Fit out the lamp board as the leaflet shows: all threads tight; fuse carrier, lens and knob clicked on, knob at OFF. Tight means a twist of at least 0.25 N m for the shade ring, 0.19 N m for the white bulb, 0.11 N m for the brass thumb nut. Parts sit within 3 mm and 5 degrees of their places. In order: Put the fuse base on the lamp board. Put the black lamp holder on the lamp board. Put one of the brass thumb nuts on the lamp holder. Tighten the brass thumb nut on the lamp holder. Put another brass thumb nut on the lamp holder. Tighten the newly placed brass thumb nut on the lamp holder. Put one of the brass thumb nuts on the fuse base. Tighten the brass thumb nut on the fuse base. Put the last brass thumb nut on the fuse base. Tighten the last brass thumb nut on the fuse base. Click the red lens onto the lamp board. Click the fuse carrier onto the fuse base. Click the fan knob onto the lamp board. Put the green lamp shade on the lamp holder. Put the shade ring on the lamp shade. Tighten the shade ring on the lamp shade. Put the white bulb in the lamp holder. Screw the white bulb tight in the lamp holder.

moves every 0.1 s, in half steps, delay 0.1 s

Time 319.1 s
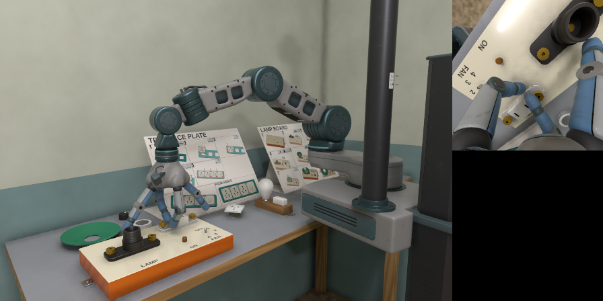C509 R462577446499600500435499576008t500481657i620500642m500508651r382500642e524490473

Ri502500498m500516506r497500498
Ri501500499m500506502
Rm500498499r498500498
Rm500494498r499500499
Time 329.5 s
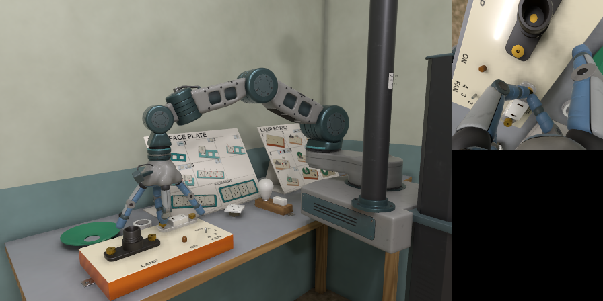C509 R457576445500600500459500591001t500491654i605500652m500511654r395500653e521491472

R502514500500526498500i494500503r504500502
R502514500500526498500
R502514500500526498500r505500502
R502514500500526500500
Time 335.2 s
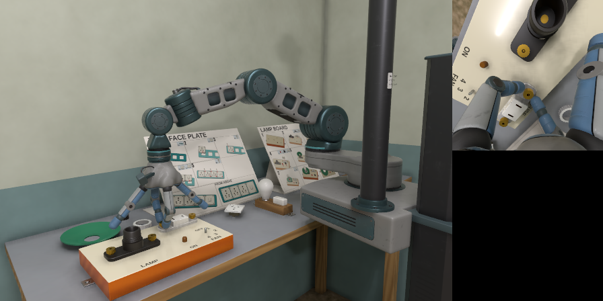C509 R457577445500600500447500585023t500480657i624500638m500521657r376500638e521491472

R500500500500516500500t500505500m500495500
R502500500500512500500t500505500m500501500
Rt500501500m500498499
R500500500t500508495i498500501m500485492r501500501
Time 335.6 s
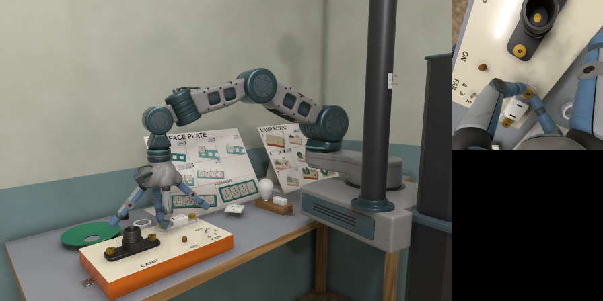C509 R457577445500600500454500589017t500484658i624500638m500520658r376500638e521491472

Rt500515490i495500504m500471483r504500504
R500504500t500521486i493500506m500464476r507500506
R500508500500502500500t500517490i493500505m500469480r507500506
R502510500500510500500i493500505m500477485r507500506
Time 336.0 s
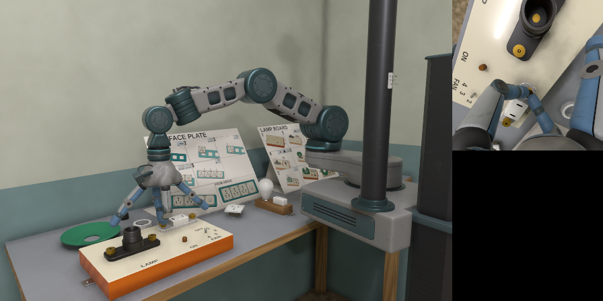C509 R457576446500600500454500589002t500490653i620500641m500511654r379500641e521491472

R502510500500520498500i493500505m500476484r507500505
R502510500500526498500t500514491i493500505m500475483r506500504
R502510500500526498500t500515491i493500505m500474482r505500503e500508502
R502510500500526500500i493500504r507500504e502510502
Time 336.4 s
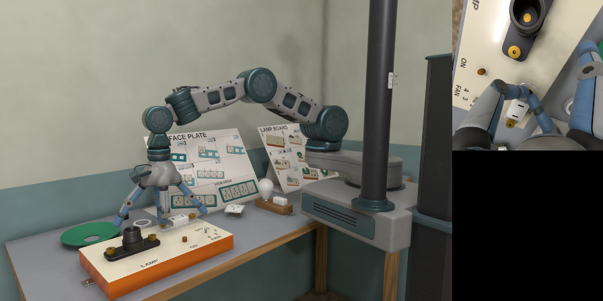C509 R457576446500600500465500594002t500490654i612500648m500511654r388500648e521491472

R502510500500526500500i493500504r507500504
R502512498500526498500i492500504r507500504
R502512498500526498500r508500504
Ri495500503
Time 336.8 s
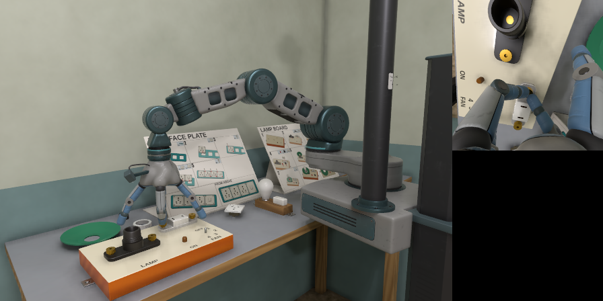C509 R457576446500600500484500599002t500490654i603500653m500511654r395500652e521492472

Ri496500502r505500502
hold
hold
R502506498t500513492i502500499m500477484r498500499
R502502498t500503498i511500494m500489494r487500493
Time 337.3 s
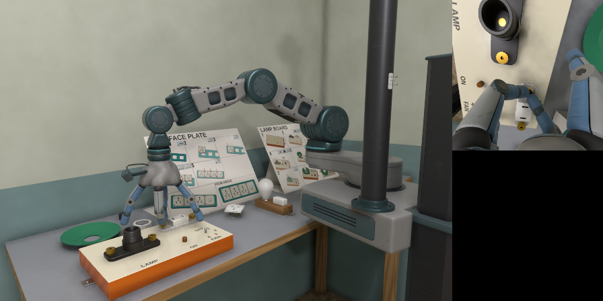C509 R457576446500600500491500600002t500490654i597500655m500511654r402500655e521491472

Rt500492502i520500488m500504501r483500490
Rt500488504i519500488m500510504r478500486
Rt500487504i514500490m500512504r484500488
R502502500t500492503i509500492m500513505
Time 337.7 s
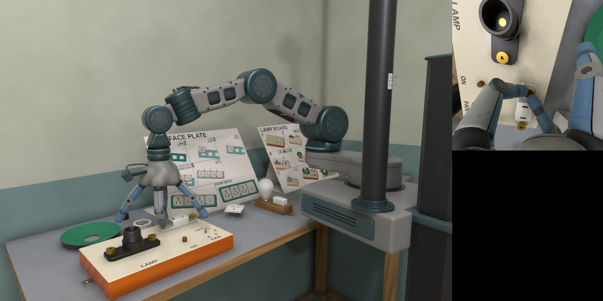C509 R457576446500600500490500600005t500488654i611500648m500512654r390500648e521491472

R502504504500498500500t500498501i506500495m500513505
R501506506500480500500t500501500m500512504r498500498
R500504502500460500500m500505502
R500500500500450500500m500501500
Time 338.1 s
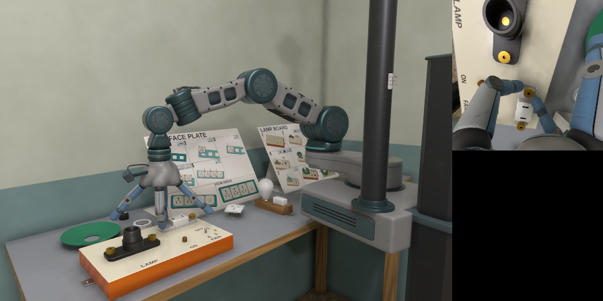C509 R457577445500600500484500599028t500478658i623500639m500524658r377500639e521491472

R500498500500452500500m500496499
R500500500500470500500
hold
R500500500500498500500m500498499
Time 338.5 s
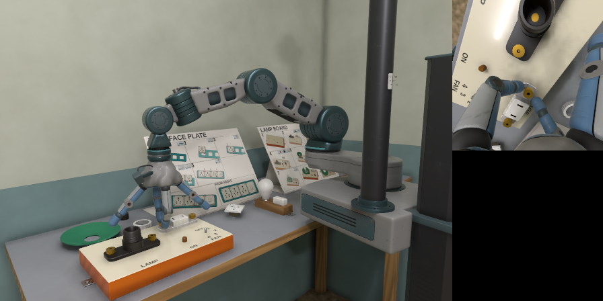C509 R457577446500600500454500589026t500478658i624500638m500524658r376500638e521491472

hold
R500500500
Rt500505500m500495500
hold
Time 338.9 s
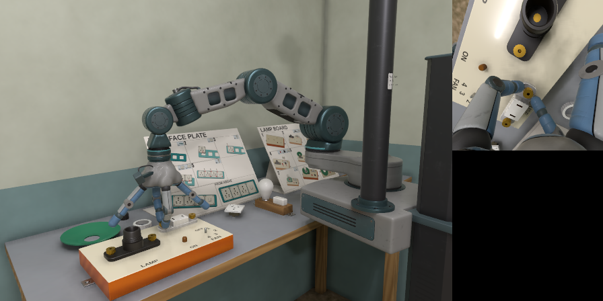C509 R457577446500600500453500589025t500478658i624500638m500522657r376500638e521491472

Rt500505500m500495500
Rt500505500m500500499
Rt500503500
Rt500508495i498500502m500485493r501500501
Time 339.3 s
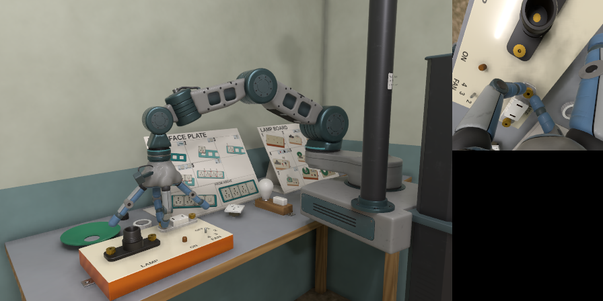C509 R457577445500600500454500589016t500484658i624500638m500519658r376500638e521491472

R500502500t500516490i493500506m500472484r504500504
Rt500521485m500464476r507500506
Rt500515491i493500505m500472483r507500506
Rt500513492i493500505m500476484r507500505
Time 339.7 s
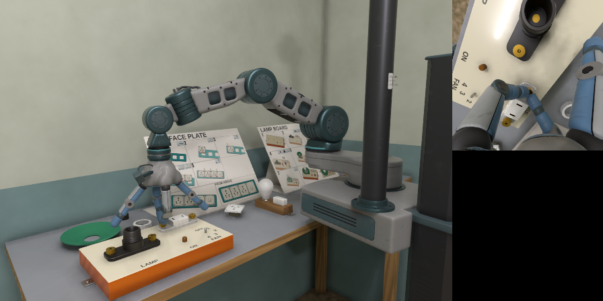C509 R457576446500600500454500589002t500491654i618500643m500511654r381500642e521491472

Rt500514491i493500505m500475483r507500505
Rt500515490i493500505m500474482r507500505
Rt500516490i493500505m500473481r507500505
R502508498i493500504r507500505
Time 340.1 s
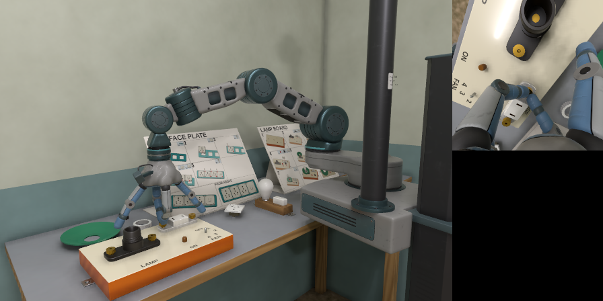C509 R457576446500600500454500589002t500490654i611500648m500511654r388500648e521491472

R502512498500502498500i493500504r506500504
R502512498500510498500i494500503
R502512498500520498500i494500503r501500500
R502512498500526500500
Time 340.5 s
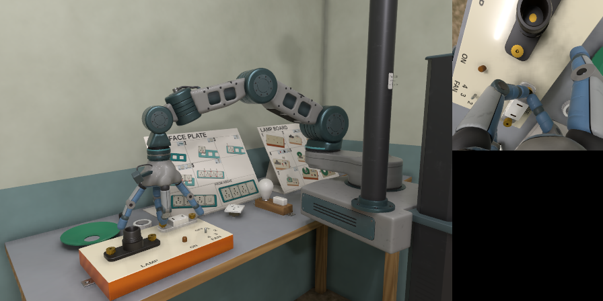C509 R457576446500600500459500591002t500490654i602500654m500511654r395500653e521491472

R502512498500526500500i496500502r501500500
R502512498500526498500r504500502
R502512498500526498500r505500503e498510500
R504512498500526498500
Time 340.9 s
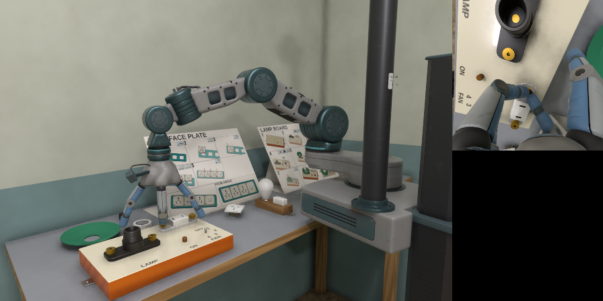C509 R457576446500600500477500597002t500490654i598500656m500511654r397500653e521491472

R504512498500524498500
R504512498500514498500
hold
hold
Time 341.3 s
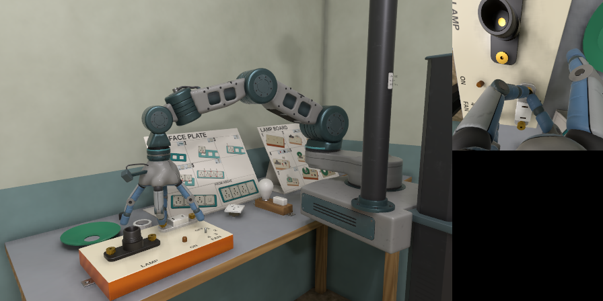C509 R457576446500600500491500600002t500490654i598500656m500511654r400500655e521491472

R504506498t500515490m500474481r499500499
R504502498t500509494i507500497m500481488r493500496
Rt500498500i517500490m500497498r486500492
Rt500489503i521500487m500509503r485500491
R504502498t500488504m500512504r487500490
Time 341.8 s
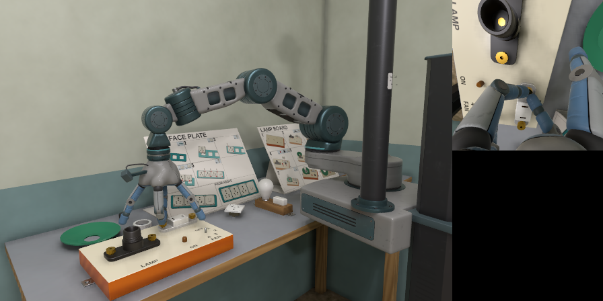C509 R457576446500600500491500600002t500490654i604500653m500511654r394500652e521491472

Rt500487504i511500491m500513504
Rt500496501i507500494m500513504r494500495
R500504504500488500500m500512504r494500495
R500500502500474500500t500502500m500503501r495500495
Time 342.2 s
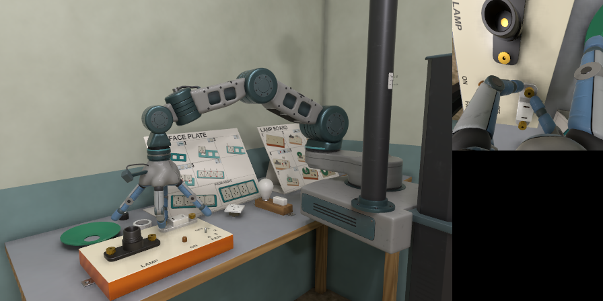C509 R457576445501600500490500600026t500477658i621500640m500522657r381500643e521491472

R500500502500468500500m500500501
R500502500498468500500m500497500
R500502500498468500500m500497499
R500500500500468500500
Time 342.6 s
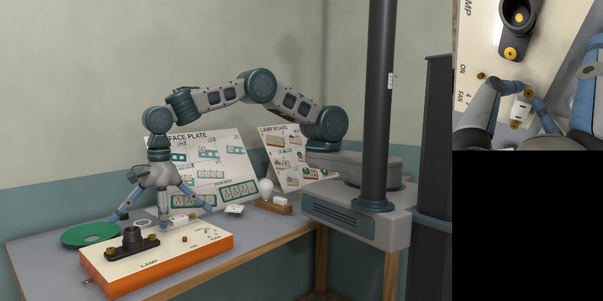C509 R457577445500600500469500595027t500479658i624500639m500524659r377500639e521491472

R500500500500468500500
R500500498500468500500m500499500
R500500500500468500500
R501500494500470500500
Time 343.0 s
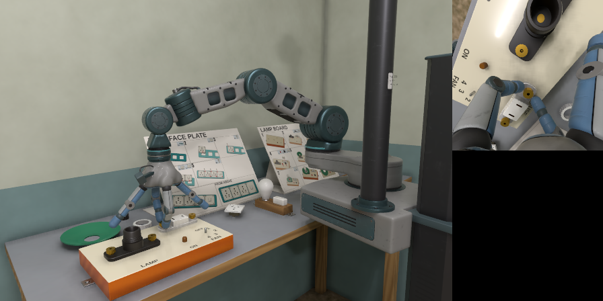C509 R457577446500600500447500585025t500479658i624500639m500522658r376500639e521491472

R503504474500482500500e499510486
R507506455e500510476
R526504479500498500500m500497499e516498494
R538502520m500492497
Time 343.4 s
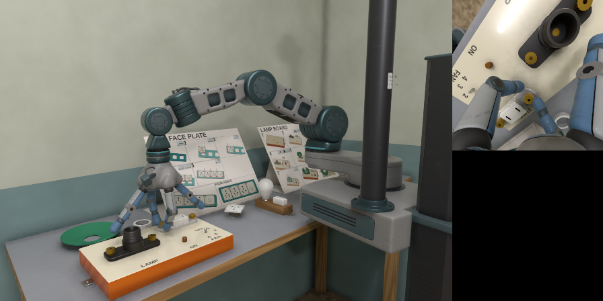C509 R457577441500600500436500577031t500479658i624500639m500528660r376500638e521492470

R514502561m500487496
R470502563m500481494
R440502522m500491496
R449502477m500499499
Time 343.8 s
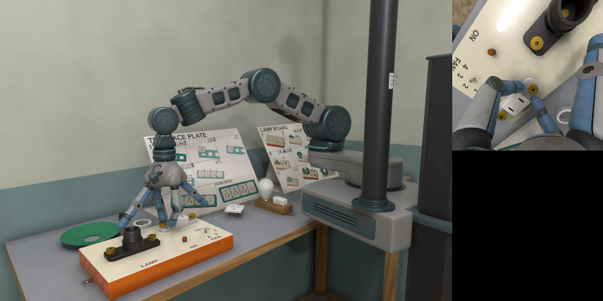C509 R458577449500600500435500576023t500479658i624500639m500521658r376500638e522492475

R484498443t500508497m500503501
R534502442t500510496
R562498477t500502499
R553496525
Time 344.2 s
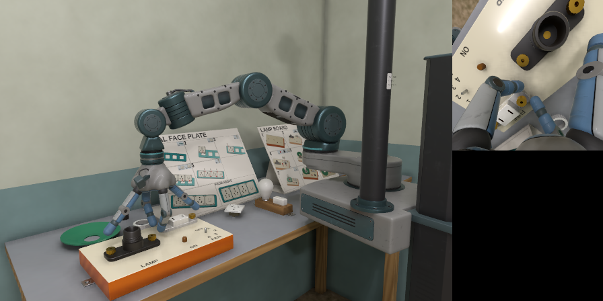C509 R454578442501600500435501576023t500478658i624500639m500520657r376500638e519493469

R515504567e512496537
R480504578m500485495e479516532
R444498526t500499500m500491497e460530504
R449504475m500498499e457530474
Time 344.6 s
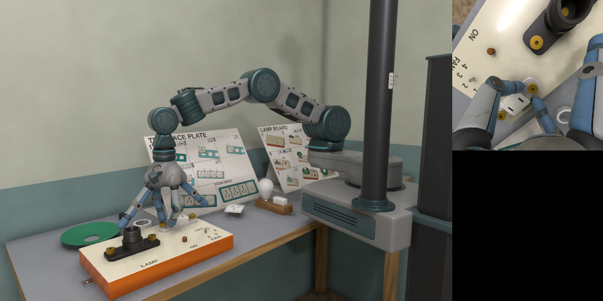C509 R458577450500600499435500576026t500478657i624500638m500523658r376500638e522491475

R484500441t500507498
R534502440t500510497
R562498474t500503499
R551498523
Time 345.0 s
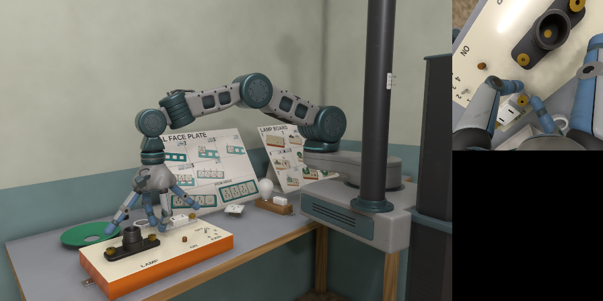C509 R456578441501600500435501576024t500478657i624500638m500521657r376500638e519494470

R515504567t500499500
R483506584m500487496
R445498530
R448504479502504498500m500497499
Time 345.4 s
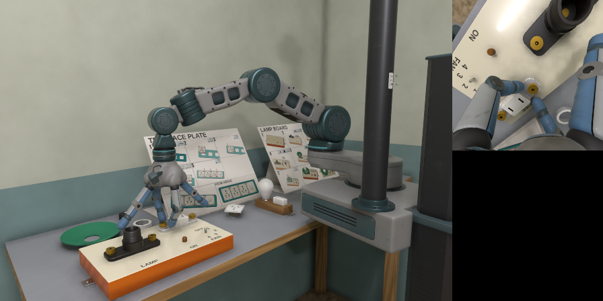C509 R458577450499600499435500576027t500478657i624500638m500524658r376500638e522491475

R480498466500518504500t500507498
R526498483500530502500t500511497m500501501e522494498
R538494496500522502500e529490505
Rt500501500
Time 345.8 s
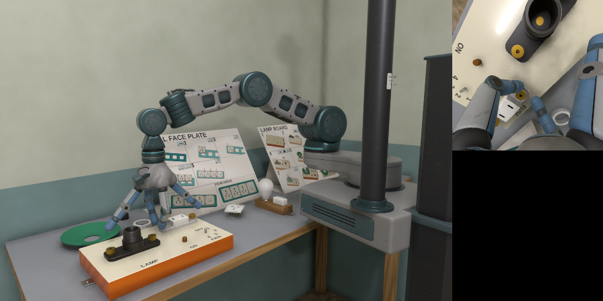C509 R455577446501600500444500583024t500478657i624500638m500521657r376500638e520493472

Rt500499501
hold
Rt500499500
hold
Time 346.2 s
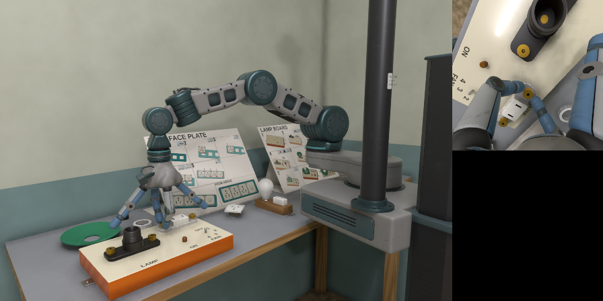C509 R457577445500600500447500585024t500479658i624500638m500522658r376500638e521492473

R500500500500506500500t500506500m500494500
R500500500500514500500t500505500
R500500500500514500500t500505500m500494500
Rt500506500m500500499
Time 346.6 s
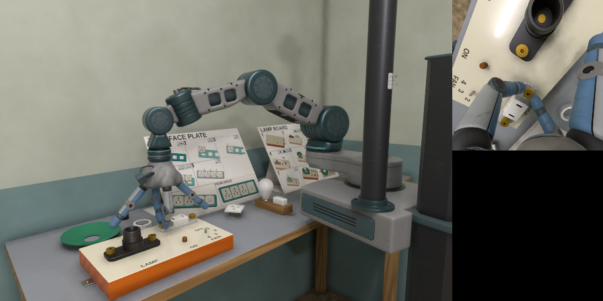C509 R457577446500600500451500587018t500483658i624500638m500519659r376500638e521492472

R502500500500502500500t500505497m500490495
Rt500513492i497500503m500476486r503500503
Rt500519487i494500505m500464477r506500505
R500504500t500519487i493500506m500465476r507500506
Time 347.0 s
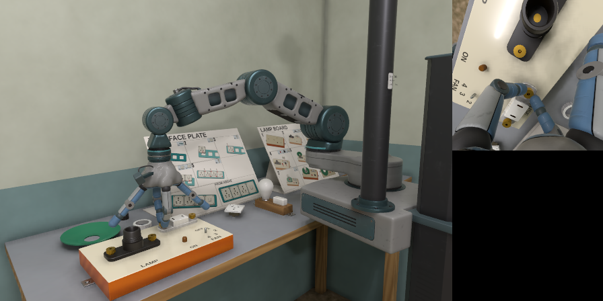C509 R457577445500600500454500589013t500486657i623500639m500518658r377500639e521492472

R502510498500506498500t500513492i493500505m500476484r507500505
R502510498500516498500t500514491i493500505m500475483r507500505
R502510498500522500500t500515491i493500505m500474482r507500505
R502510498500524500500i493500505m500473481r507500505
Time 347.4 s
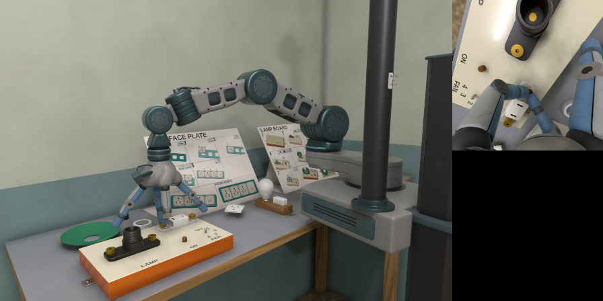C509 R457577446500600500459500591002t500490654i615500646m500510654r385500646e521492473

R502510498500526498500t500516490i493500505r507500505
R502510498500526498500i493500504r507500504
R502510498500526500500i494500504r507500504
R502510498500526500500
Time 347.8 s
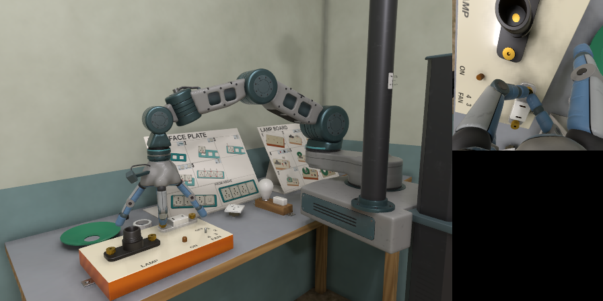C509 R457577446500600500477500597002t500490654i607500651m500511654r393500651e521491472

R502510498500520498500i496500502r505500503
R502510498500510498500i499500500r504500502
hold
Ri498500501
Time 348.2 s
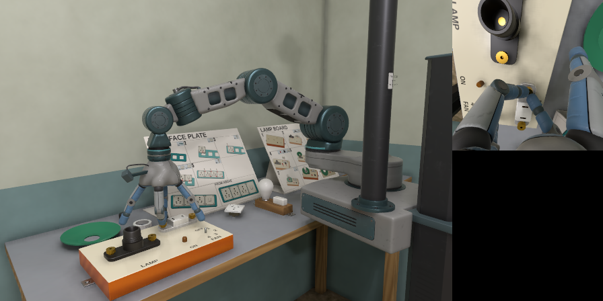C509 R457577446500600500491500600002t500490654i602500654m500511654r400500655e521491472

hold
R502508498t500514491i499500500m500476483r499500499
R502502498t500504497i510500494m500489493r488500493
R502500498t500493502i516500490m500505501r482500489
Rt500489503i518500488m500511503r481500488
Rt500487505i515500489m500513504r485500489
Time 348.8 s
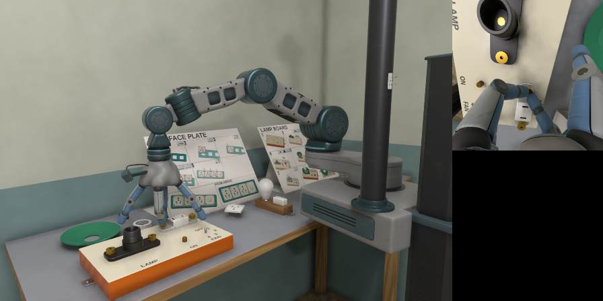C509 R457577446500600500491500600003t500489654i608500650m500511654r392500650e521491472

Rt500492503i510500492m500512504r490500492
Rt500498501m500508503
R500500502m500501500
R500500502500498500500
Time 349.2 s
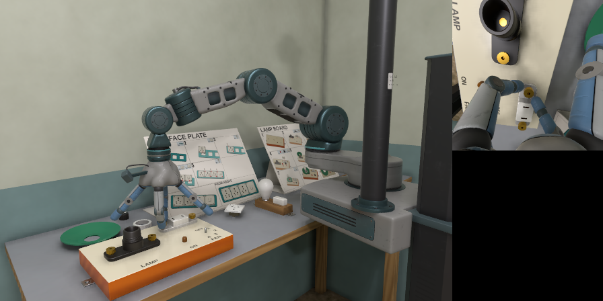C509 R457577445500600500491500600026t500477658i623500639m500523658r377500639e521491472

R500500502500480500500
R500502502500458500500
R500502500500448500500m500499500
R500500500500452500500m500499500e502508502
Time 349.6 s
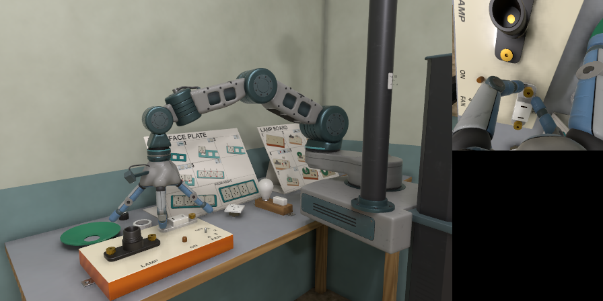C509 R457577446500600500476500597026t500478658i624500639m500522658r376500638e521491472

R500498500500470500500
R502500498
R500500498
R500500500500500500500
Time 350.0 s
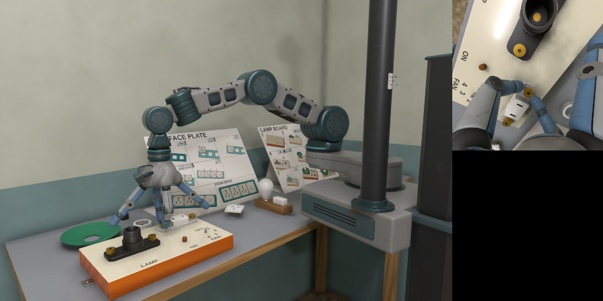C509 R457577446500600500454500589025t500478658i624500639m500522657r376500638e521492472

hold
R500500500t500506500m500495500
hold
Rt500506500m500495500
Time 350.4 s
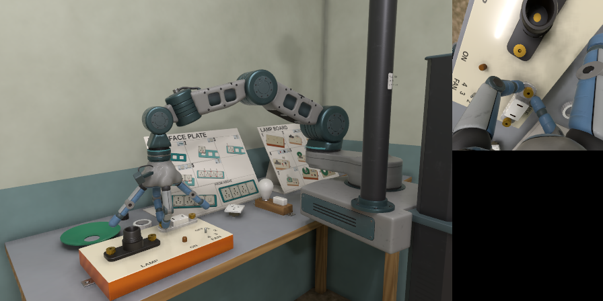C509 R457577446500600500454500589023t500479658i624500639m500521658r376500638e521492472

Rt500506500m500500499
Rt500502499m500498499
Rt500509495i499500501m500485493r501500501
Rt500516489i496500504m500471483r504500504
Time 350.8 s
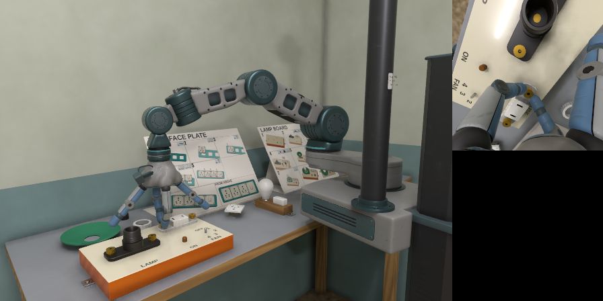C509 R457577445500600500454500589015t500485658i624500639m500519658r376500638e521492472

Rt500515491i493500506m500473485r507500506
R502504500t500508495i493500506m500485491r507500506
Rm500484490r506500505
Rt500509495i496500503m500483490r505500504
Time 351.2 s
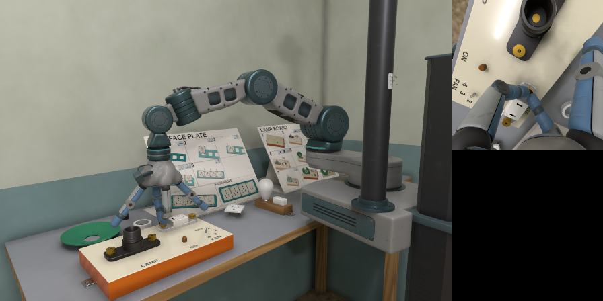C509 R457576446500600500454500589001t500491654i618500644m500511655r382500643e521492472

Rt500510494m500482489
Rt500511494m500481488
R502508500t500511493i496500503m500480487
R502510500500502500500t500512493i495500503m500479486
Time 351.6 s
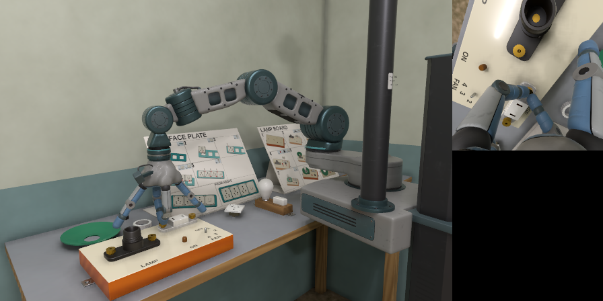C509 R457576446500600500454500589001t500491654i614500647m500511655r386500647e521492472

R502512500500510498500t500513492m500478485r501500501
R502512500500520498500i497500502m500477484
R502512500500526498500t500514491i495500503m500476483r502500501
R502512500500526500500t500515491i494500503m500475483r502500501
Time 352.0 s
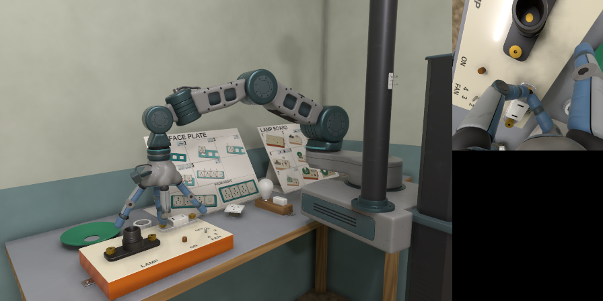C509 R457576446500600500463500593002t500491654i609500650m500511655r387500648e521492472

R502512500500526498500t500516490m500474482r502500501
R502512500500526498500i495500502m500473481r506500504
R502512498500526498500t500517489i495500503m500472480r507500504
R502512498500524500500
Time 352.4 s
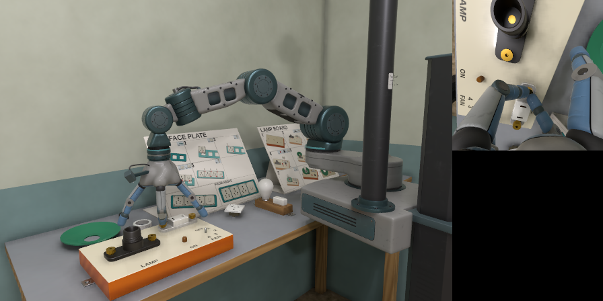C509 R457576446500600500482500598001t500491654i602500653m500511655r392500650e521492472

R502512498500516500500
Ri497500501r505500502
Rr505500503
Rr506500503
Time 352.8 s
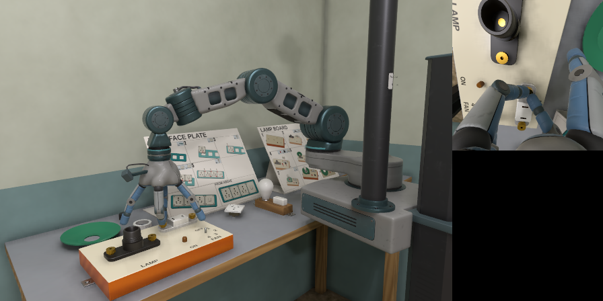C509 R457576446499600500491500600001t500491654i598500656m500511655r398500654e521491472

R502510500t500516490m500473481r503500502
R502506500500500498500t500510493i507500496m500481487r495500497
R502502498t500498499i518500490m500497497r485500491
Rt500489503i521500487m500509503r479500486
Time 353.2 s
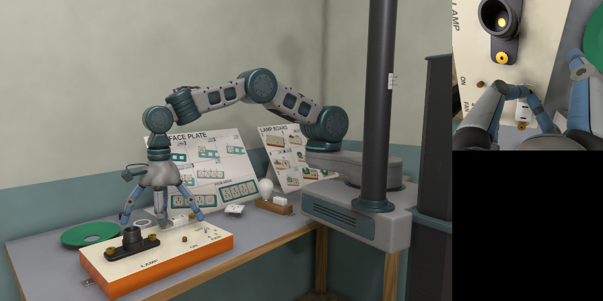C509 R457576446500600500491500600002t500491654i600500654m500511654r399500654e521491472

R504500498t500487504i518500487m500511504r483500488
Rt500488504i512500490m500513504r488500491
Rt500496501i507500494m500512504r493500494
hold
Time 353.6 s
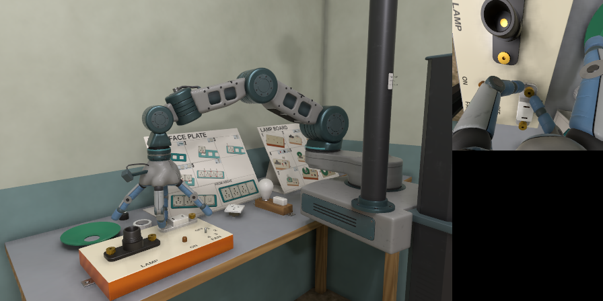C509 R457576445500600500491500600021t500478657i620500641m500518657r380500642e521491472

R500500502t500501500m500501500r498500498
R500500502500494500500
R500502504500480500500
R500502502500470500500m500500501
